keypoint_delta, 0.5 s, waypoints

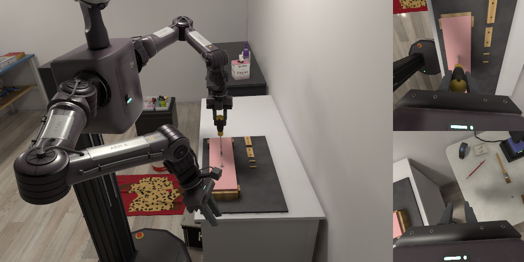R 8 640 609, 43 89 -15, -33 0 -94, 26. L 61 637 1168, -1 100 -8, 98 0 -20, 31. Base. Camera 863, -4 50 87, 100 7 0

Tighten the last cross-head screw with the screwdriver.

R500500500 L508504495451501503526501514 B500500500
